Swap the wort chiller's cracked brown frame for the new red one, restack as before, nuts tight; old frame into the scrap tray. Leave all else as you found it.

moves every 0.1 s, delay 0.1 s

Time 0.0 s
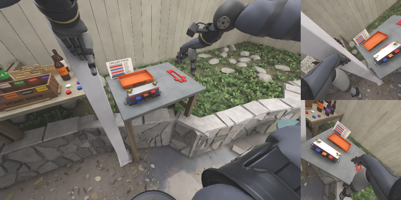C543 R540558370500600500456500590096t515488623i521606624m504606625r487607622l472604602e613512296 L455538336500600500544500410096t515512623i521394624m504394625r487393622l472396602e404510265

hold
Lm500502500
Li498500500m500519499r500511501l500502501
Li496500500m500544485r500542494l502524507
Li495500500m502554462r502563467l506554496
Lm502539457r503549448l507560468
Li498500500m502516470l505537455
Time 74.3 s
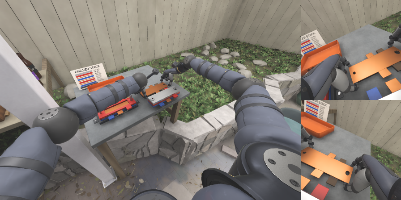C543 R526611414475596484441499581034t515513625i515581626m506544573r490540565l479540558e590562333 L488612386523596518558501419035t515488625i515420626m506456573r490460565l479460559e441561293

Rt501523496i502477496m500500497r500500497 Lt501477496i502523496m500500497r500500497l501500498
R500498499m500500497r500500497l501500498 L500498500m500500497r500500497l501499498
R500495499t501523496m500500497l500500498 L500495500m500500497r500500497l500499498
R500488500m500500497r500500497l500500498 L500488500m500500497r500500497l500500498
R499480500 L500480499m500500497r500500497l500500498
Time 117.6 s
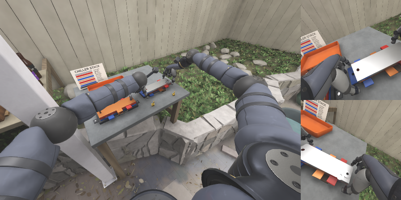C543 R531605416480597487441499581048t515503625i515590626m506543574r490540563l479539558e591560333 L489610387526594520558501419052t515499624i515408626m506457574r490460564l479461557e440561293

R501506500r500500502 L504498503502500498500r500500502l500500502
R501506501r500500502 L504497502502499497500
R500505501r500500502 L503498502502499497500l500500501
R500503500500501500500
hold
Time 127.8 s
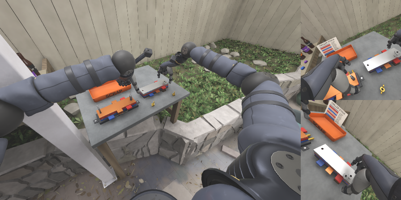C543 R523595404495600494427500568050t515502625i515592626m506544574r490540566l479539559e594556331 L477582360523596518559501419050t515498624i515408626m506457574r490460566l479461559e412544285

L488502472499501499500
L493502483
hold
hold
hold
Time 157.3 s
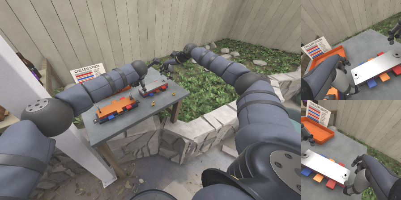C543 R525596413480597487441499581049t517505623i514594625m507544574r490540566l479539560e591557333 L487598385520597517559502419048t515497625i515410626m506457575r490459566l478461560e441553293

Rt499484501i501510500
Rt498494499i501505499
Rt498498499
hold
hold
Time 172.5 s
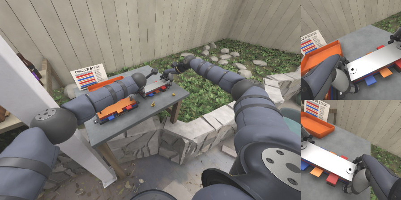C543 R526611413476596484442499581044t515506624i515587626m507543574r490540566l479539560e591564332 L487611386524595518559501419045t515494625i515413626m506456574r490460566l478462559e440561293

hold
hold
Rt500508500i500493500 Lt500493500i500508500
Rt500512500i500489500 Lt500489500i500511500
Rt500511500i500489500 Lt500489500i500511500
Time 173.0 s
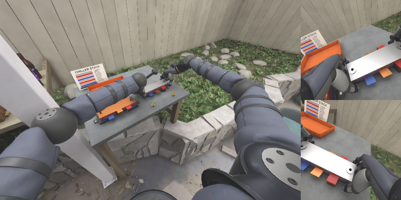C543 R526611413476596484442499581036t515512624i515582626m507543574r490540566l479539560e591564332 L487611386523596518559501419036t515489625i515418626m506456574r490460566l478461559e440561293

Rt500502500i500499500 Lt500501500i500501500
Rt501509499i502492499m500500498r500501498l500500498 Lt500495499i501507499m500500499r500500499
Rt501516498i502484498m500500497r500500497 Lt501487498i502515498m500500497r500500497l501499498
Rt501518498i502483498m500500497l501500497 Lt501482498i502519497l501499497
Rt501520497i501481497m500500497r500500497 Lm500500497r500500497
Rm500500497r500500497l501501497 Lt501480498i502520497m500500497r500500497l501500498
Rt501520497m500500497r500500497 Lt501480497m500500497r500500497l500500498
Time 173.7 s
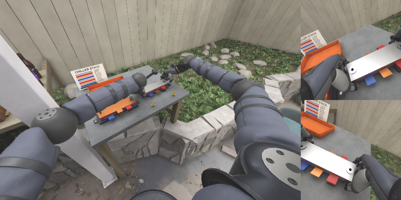C543 R526611413476596484442499581033t515513624i515580625m507543569r491540562l479539556e591564332 L487612386523596518559501419034t515487624i515420625m506456570r490460562l479461556e440561293

R500498500i502481497m500500497r500500497l500500498 L500497500m500500497r500500497l500500498
R500495500m500500497r500500497l500500498 L500494500
R500487500 L500487500m500500497r500499497l500499498
R500478499m500501498r499501498l500501498 L500478499
R499470498 L500471498m500500497l500499498
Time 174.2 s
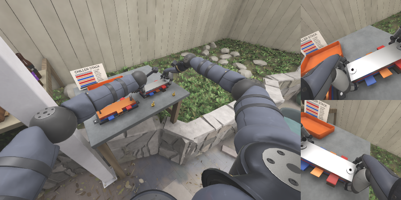C543 R526607413476596484442499581034t515513624i515580625m507544565r490540558l479540552e591562332 L487607385523596518559501419034t515487624i516420625m506456566r491459558l479460553e440559292

R500466498 L499467498r499499498
R499465498t502520497m500501498r500501499l500501499e500494500 L498466498e497481500
R497467497e500487501 L497467496t502481497m500499499r499499499l500499499e493481498
R492469493e500484501 L492470492e488483498
R486472487r500502499e502488499 L486473487
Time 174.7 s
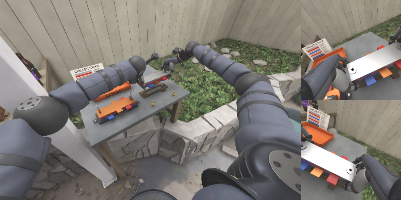C543 R524590411476596484442499581034t514513624i515580625m507545562r490541556l478541551e591555332 L486590384523596518559501419034t516487624i516420625m506455563r490458556l478458551e437549292

R481481481e503493499 L480480481
R477488478e504495498 L477488478
R475494477e504497498 L475495477
R475497477 L475498477
R475498476 L475498476
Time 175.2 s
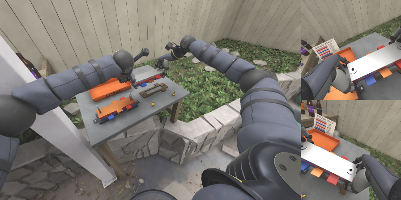C543 R513585401476596484442499581034t515513624i515580625m507545562r490543556l478542551e593553331 L474585373523596518559501419035t515487624i516420625m506455563r490458556l478458551e419547287

R475498476 L475498476
R475498476 L474498476
R475498476 L475499476e470500483
R475498476 L475499476e470498481
R475498476 L475498476e473498481
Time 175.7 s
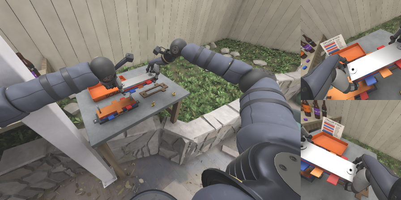C543 R499586388476596484442499581034t515513624i515580625m507545562r490543556l478542551e591553332 L461586361523596518559501419035t516487624i516420625m506455563r490458556l478458551e402548279

R475498476e493497504 L475498476e474499480
R475498476 L475498476e475500479
R475497477 L475498477e476500478
R476499477 L476499477e477501477
R477498478 L477499478
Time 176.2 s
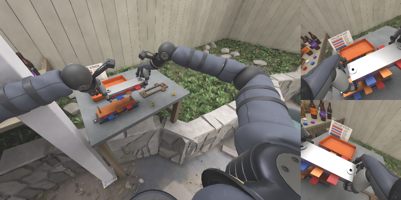C543 R486585376476596484442499581034t514513624i515580625m507545562r490543556l478542551e586551335 L447585348523596518559501419035t516487624i516420625m506455563r490458556l478458551e389547267

R478499479 L478499479
R481500481 L480500481
R484500484 L483500484
R489500489 L489500489
R495499495 L495499495
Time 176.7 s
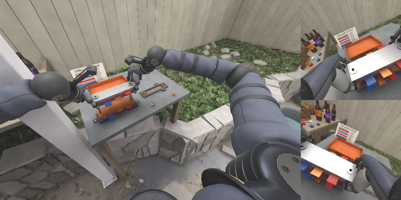C543 R476586367476596484442499581034t515513624i515580625m507545562r490543556l478542551e581551338 L438586340523596518559501419035t515487624i516420625m506455563r490458556l478458551e381549256

R500498498
hold
hold
hold
hold
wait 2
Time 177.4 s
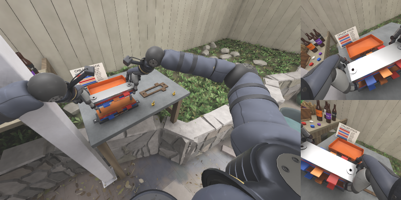C543 R476586367476596484442499581034t515513624i515580625m507545562r490543556l478542551e580551338 L437586339523596518559501419035t515487624i516420625m506455563r490458556l478458551e380549256

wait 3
Rt503520497
hold
hold
R500498498499500500500 L500499498500500499500
R500499498498500499500e497496501 L500500498499500499500t503480497i501520497r500499500
R500500498498500498500e497495501 L500500498498500499500
R500500499 L500500499498500498500
R500500499499500499500 L500500499
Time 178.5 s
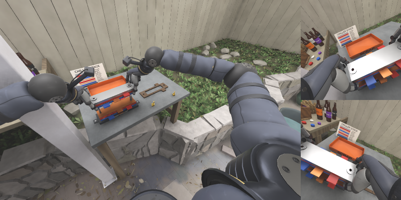C543 R476587366478596482442502581034t515513624i515580625m507545562r490543556l478542551e580551338 L437588339525596516559498419035t515487624i515420625m506455563r490457556l478458551e380550256

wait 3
L500498499
hold
hold
R501498499
R501499500 L501499500
R501500500 L501500500
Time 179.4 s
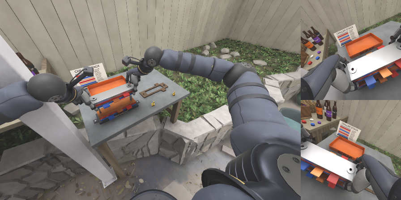C543 R476587366478596481442503581034t515513624i515580625m507545562r490543556l478542551e579551338 L437588339526595515559497419035t515487624i515420625m506455563r490457556l478458551e380550256

R501501499 L501501500
R501501499 L500501499
R500501499 L500502499
R500502499 L500503499
R500503499 L500503499
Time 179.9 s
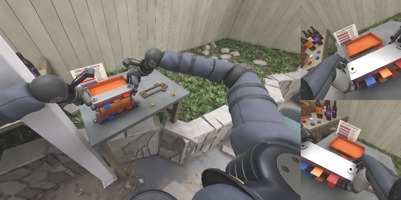C543 R476589366478596481442503581034t515513624i515580625m507545562r490543556l478542551e580552338 L437590339526595515559497419035t515487624i515420625m506455563r490457556l478458551e380551256

R501502499 L500502499
R501501499 L500501499
R500501499 L500501499
R500501499 L500501499
hold
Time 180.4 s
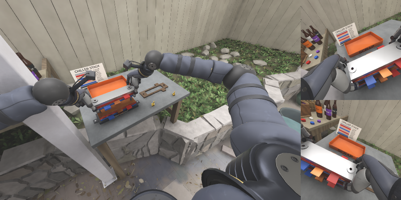C543 R476591366478596481442503581034t515513624i515580625m507545562r490543556l478542551e580553338 L437592339526595515559497419035t515487624i515420625m506455563r490457556l478458551e380552256

hold
hold
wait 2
R500498499502500501500 L500498498502500502500
R500498498503500502500 L500497497503500502500
R500498497503500502500 L501498497503499502500
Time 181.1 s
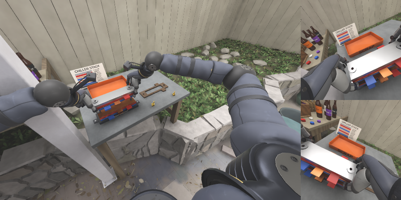C543 R476591366477596483442501581034t515513624i515580625m507545562r490543556l478542551e580553338 L437592339524595517559500419035t516487624i515420625m506455563r490457556l478458551e380552255

R500497498502500502500 L500498498
R500498499 L500499498
R500500499 L500500499
R500501499 L500501499t502481497
R500501499 L500501499
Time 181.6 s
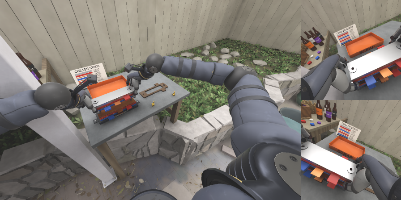C543 R476592366476596484442498581034t515513624i515580625m507545562r490543556l478542551e581554337 L437593339523595519559502419035t516487624i515420625m506455563r490457556l478458551e380553255

R500501499 L500501499
L500501499
R500499499
hold
hold
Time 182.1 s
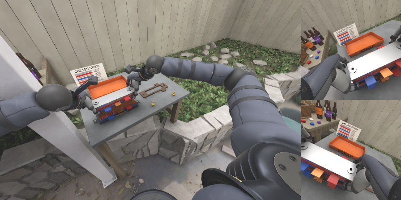C543 R476593366476596484442498581034t515513624i515580625m507545562r490543556l478542551e581554337 L437594339523595519559502419035t515487624i515420625m506455563r490457556l478458551e380553255

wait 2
R501498498 L500498498
R501498497
R500499497
R500499498 L500499498
R500500499 L500500498
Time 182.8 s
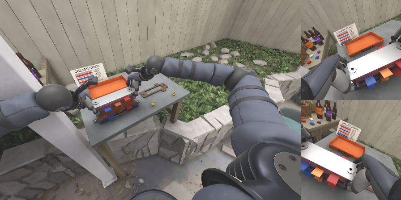C543 R476593366476596484442498581034t515513624i515580625m507545562r490543556l478542551e581554337 L437594339523595519559502419035t515487624i515420626m506455563r490457556l478458551e380553255

R500500499 L500501498e499498499
R500501498 L500501498e499498500
R500501498 L500501498e499499500
R500501499 L500503498
R500501499 L500503499500500500500
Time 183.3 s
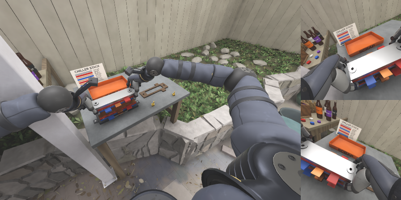C543 R476595366475596485442498581034t515513624i515580625m507545562r490543556l478542551e581555337 L437595338523595519559502419034t515487624i515420626m506455563r490457556l478458551e380553255

R500501498
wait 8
L500497497t501481497
hold
hold
L500498498
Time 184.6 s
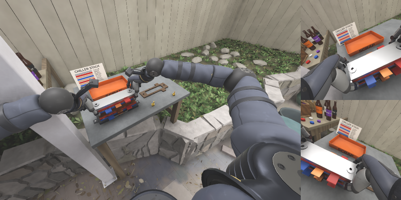C543 R476596366476596484442498581034t515514624i515581625m507545562r490543556l478542551e582555337 L437596338523596519559502419034t515487624i515420626m506455563r490457556l478458551e380554255

R501498498 L500499498
R501500498 L500500498
R501501498 L500501498
R501501498 L500501498
R500501498 L500501498
R500502498 L500502498
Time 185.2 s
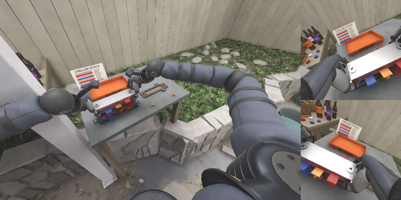C543 R476597366475596484442498581034t515514624i515581625m507545562r490543556l478542551e582556337 L437597338523595519559502419034t515487624i515420626m506455563r490457556l478458551e380555255

R500503498 L500502498
R501503499 L500503498
R501502498 L500503498
R500501498
hold
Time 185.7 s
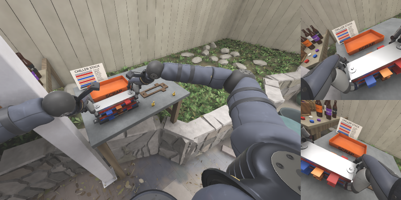C543 R476599366476596484442498581034t515514624i515581625m507545562r490543556l478542551e582557337 L437599338523595519559502419034t515487624i515420626m506455563r490457556l478458551e380556255

hold
hold
hold
hold
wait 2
R501500498 L500500498
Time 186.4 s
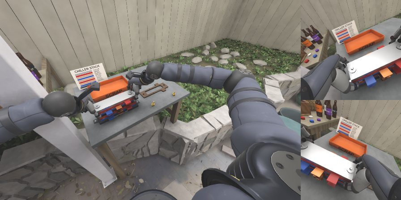C543 R476599366476596484442498581034t515514624i515581625m507545562r490543556l478542551e582557337 L437599338523595519559502419034t515487624i515420626m506455563r490457556l478458551e380556255

R501501498 L500502498
R500503498 L500503498
R500503499 L500503498
R500503499 L500503498
R500502498 L500503498
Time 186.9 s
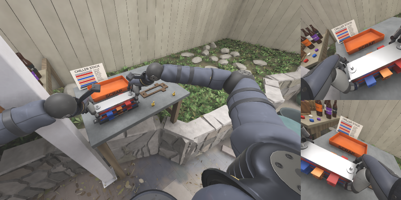C543 R476601366476596484442498581034t515514624i515581625m507545562r490543556l478542551e582558337 L437601339523595519559502419034t515487624i515420626m506455563r490457556l478458551e380557255

R500501498 L500502498
hold
L500499498
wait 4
R500499498t501509499i501490499 L500499499t500491499i501511499
Rt501500500i500499500 Lt499500500i500501500
R500498499t500498500i500501500 Lt500501500i500498500
